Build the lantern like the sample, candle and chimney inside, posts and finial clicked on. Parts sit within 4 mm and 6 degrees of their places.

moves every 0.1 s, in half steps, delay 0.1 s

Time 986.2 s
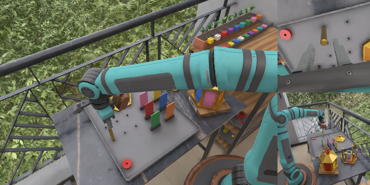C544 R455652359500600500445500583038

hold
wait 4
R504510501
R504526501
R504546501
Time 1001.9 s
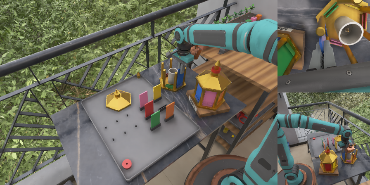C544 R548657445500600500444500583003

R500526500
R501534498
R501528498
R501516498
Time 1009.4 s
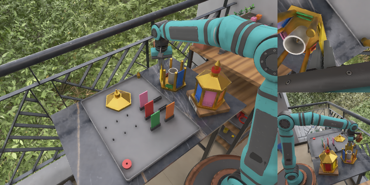C544 R521656457500600500400500493003

R526504500
R518504499
R510508499
R504514498
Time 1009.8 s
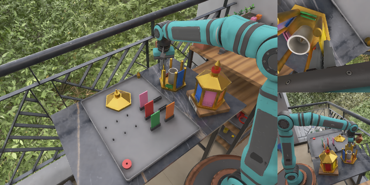C544 R525657457500600500400500493003

R502526498
R502534498
R502528498
hold
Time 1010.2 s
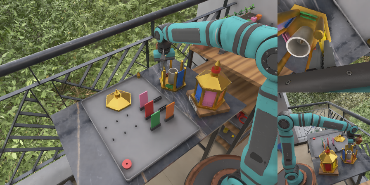C544 R525661457500600500400500493003

hold
hold
R500500500500498500525
hold
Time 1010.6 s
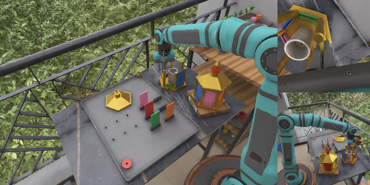C544 R525663457500600500400500493003

hold
hold
R502494498
R502476498
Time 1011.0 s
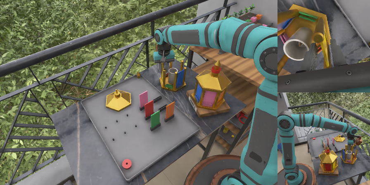C544 R525663457500600500400500493028

R500454498
R500422498
R500402496500502500500
R497404492500508500500
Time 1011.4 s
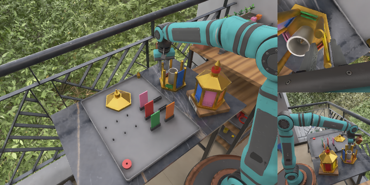C544 R525658457500600500400500493028

R491416483500516500500
R482434469500526500500
R474448453500532500500
R464460438500538500500
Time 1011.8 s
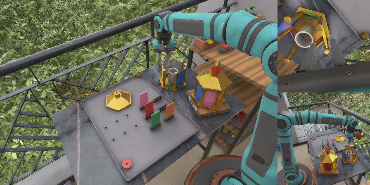C544 R523643454500600500400500502028

R457470426500542500500
R450480416500546500500
R446486411500548500500
R445494408500550500500
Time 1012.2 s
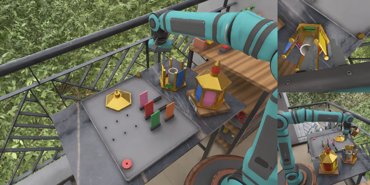C544 R516639443500600501403500524028

R446496407500550500500
R445500407498550501500
R446504408498550501500
R447508408498550501500
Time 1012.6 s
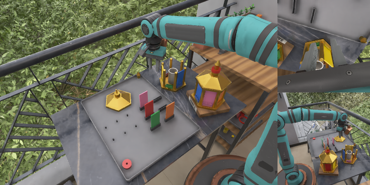C544 R507639429500600500413500550028

R447514411500548500500
R451522415500546500500
R455530423498544501500
R465538437499540501500
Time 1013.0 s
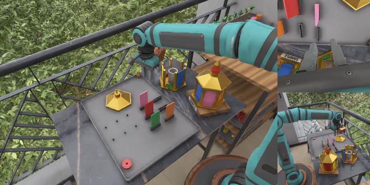C544 R499641415501600501429500571028

R473546453499536501500
R483550470
R492552484500514500500
R499538492
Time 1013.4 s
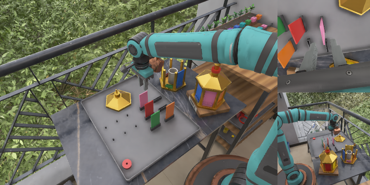C544 R495649408500600500443500582028

hold
hold
hold
hold
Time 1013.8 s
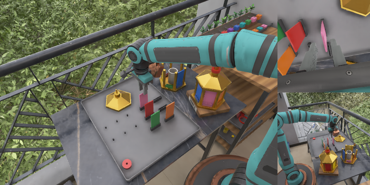C544 R494653407501600500444500583028

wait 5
R502520501
R502544501501502503500
R502562501
R503562499
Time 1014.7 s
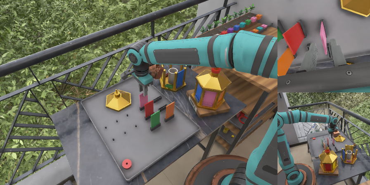C544 R494658407500600500445500583028

R503544499
R503524499500500500500
hold
R503500499500500500472
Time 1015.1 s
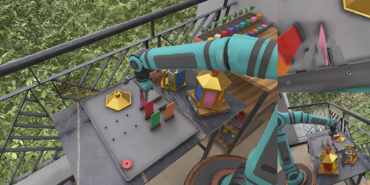C544 R494664407500600500445500583028

hold
hold
hold
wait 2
R501474498
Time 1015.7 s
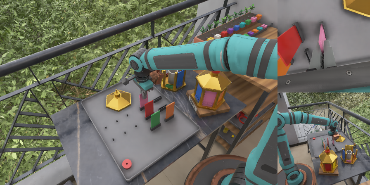C544 R494664407500600500445500583003

R501450498
R506422502500498500500
R513408506500496500500
R522404517500490500500
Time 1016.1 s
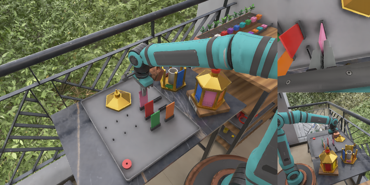C544 R495655408500600500444500583003

R535408526500482500500
R550414540500474500500
R565420550500468500500
R580426560500462500500
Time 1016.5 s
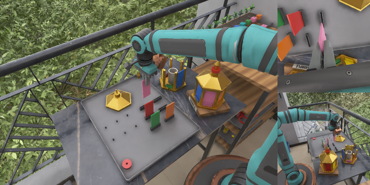C544 R500643412500600500437500577003

R590432570501456498500
R596440576501452499500
R600446579501450499500
R603452579502450499500
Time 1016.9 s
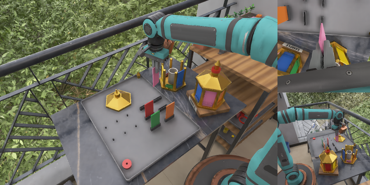C544 R515632425500600500418500557003

R605456580500450500500
R604460580502450499500
R605462581502448499500
R602464580502448499500
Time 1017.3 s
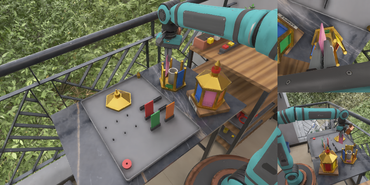C544 R531625437500600500406500533003

R602464581502448499500
R602466580500450500500
R598470577500452500500
R589486570500462500500
